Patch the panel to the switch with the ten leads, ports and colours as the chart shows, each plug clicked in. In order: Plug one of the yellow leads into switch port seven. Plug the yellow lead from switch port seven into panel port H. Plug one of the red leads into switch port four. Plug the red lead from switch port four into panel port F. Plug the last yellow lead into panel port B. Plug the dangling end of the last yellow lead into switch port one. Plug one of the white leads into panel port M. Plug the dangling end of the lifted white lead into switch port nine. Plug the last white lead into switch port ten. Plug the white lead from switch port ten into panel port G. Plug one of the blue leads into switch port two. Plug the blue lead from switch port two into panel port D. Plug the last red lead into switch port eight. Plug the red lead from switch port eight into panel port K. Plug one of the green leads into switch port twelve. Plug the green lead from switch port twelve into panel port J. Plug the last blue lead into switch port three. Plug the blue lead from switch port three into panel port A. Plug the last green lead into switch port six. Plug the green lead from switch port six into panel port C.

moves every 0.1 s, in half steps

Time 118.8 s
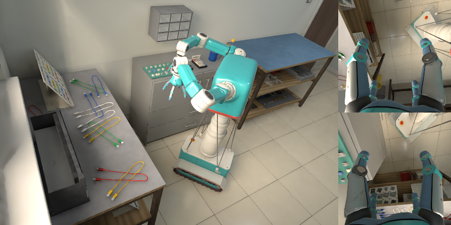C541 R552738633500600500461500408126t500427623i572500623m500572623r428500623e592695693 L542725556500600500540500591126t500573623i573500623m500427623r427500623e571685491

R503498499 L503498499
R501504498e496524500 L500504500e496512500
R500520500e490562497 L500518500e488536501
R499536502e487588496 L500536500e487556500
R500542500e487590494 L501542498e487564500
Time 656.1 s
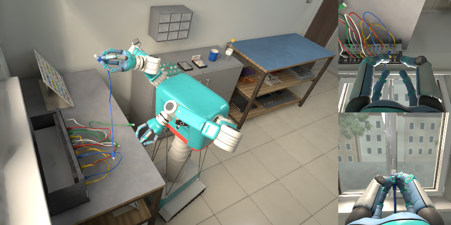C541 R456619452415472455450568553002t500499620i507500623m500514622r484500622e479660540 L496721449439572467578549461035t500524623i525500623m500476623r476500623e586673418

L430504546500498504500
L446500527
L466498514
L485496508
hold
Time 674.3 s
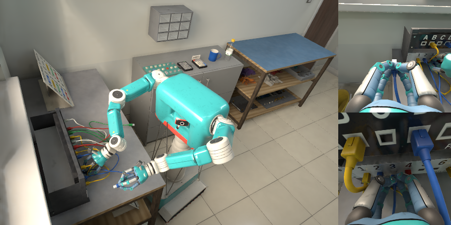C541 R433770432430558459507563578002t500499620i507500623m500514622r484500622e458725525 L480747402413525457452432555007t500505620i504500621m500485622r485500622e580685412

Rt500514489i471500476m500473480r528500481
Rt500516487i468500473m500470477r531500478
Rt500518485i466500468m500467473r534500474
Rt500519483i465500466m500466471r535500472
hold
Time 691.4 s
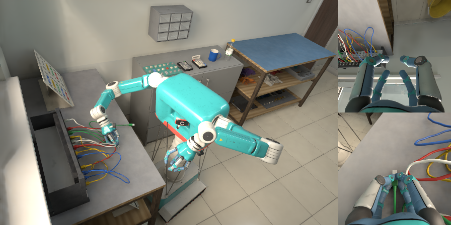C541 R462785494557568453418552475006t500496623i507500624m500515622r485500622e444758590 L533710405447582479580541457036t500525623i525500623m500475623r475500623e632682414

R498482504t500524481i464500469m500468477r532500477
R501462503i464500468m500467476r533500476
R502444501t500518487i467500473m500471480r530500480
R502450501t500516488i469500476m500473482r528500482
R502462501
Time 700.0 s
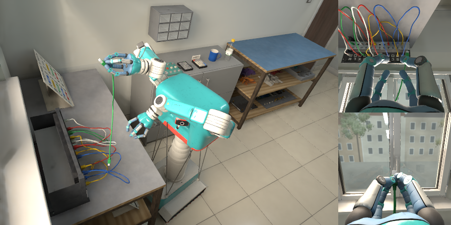C541 R462619446415472455450568553002t500500621i506500624m500515623r485500623e492655538 L486722457438570466578550462036t500525623i525500623m500475623r475500623e574664431

hold
hold
hold
hold
hold
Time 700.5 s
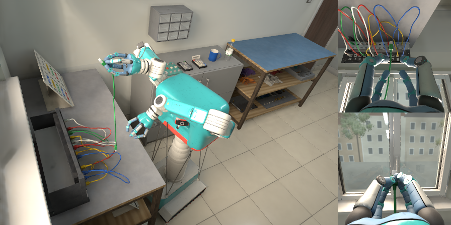C541 R462619446415472455450568553002t500500621i506500624m500515623r485500623e492655538 L486722457438570466578550462036t500525623i525500623m500475623r475500623e574664431

hold
hold
hold
hold
hold
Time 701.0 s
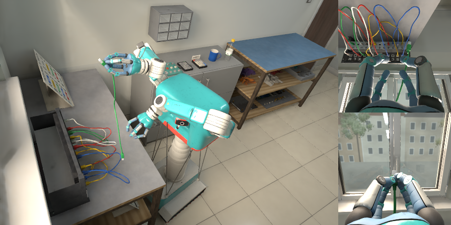C541 R462619446415472455450568553002t500500621i506500624m500515623r485500623e492655538 L486722457438570466578550461036t500525623i525500623m500475623r475500623e574664431

hold
hold
hold
hold
hold
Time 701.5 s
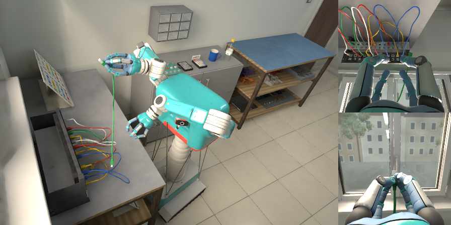C541 R462619446415472455450568553002t500500621i506500624m500515623r485500623e492655538 L486722457438570466578550461036t500525623i525500623m500475623r475500623e574664431

hold
hold
hold
hold
hold
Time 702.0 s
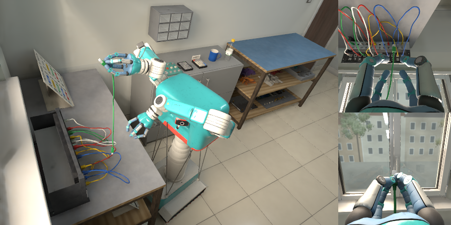C541 R462619446415472455450568553002t500500621i506500624m500515623r485500623e492655538 L486722457438570466578550461036t500525623i525500623m500475623r475500623e574664431

hold
hold
hold
hold
hold
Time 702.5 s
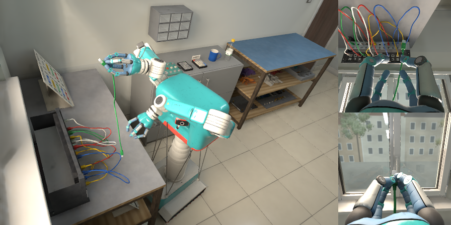C541 R462619446415472455450568553002t500500621i506500624m500515623r485500623e492655538 L486722457438570466578550461036t500525623i525500623m500475623r475500623e574664431

hold
hold
hold
hold
hold
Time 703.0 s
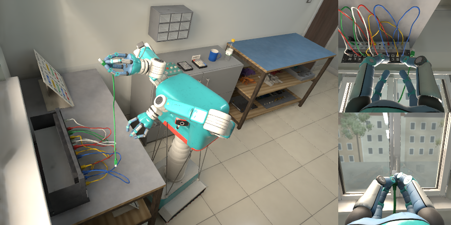C541 R462619446415472455450568553002t500500621i506500624m500515623r485500623e492655538 L486722457438570466578550461036t500525623i525500623m500475623r475500623e574664431

hold
hold
hold
hold
hold
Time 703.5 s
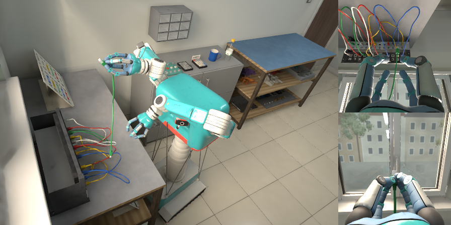C541 R462619446415472455450568553002t500500621i506500624m500515623r485500623e492655538 L486722457438570466578550461036t500525623i525500623m500475623r475500623e574664431

hold
hold
hold
hold
hold
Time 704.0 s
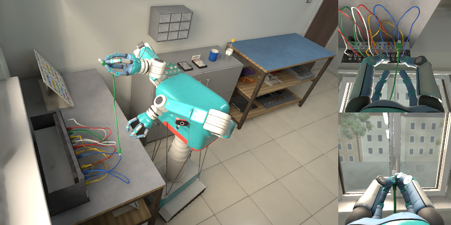C541 R462619446415472455450568553002t500500621i506500624m500515623r485500623e492655538 L486722457438570466578550461036t500525623i525500623m500475623r475500623e574664431

hold
hold
hold
hold
hold
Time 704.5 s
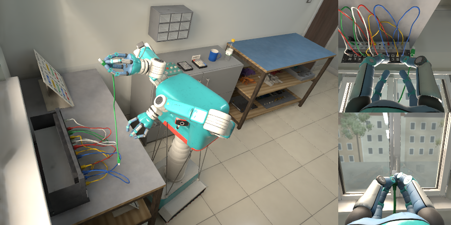C541 R462619446415472455450568553002t500500621i506500624m500515623r485500623e492655538 L486722457438570466578550461036t500525623i525500623m500475623r475500623e574664431

hold
hold
hold
hold
hold
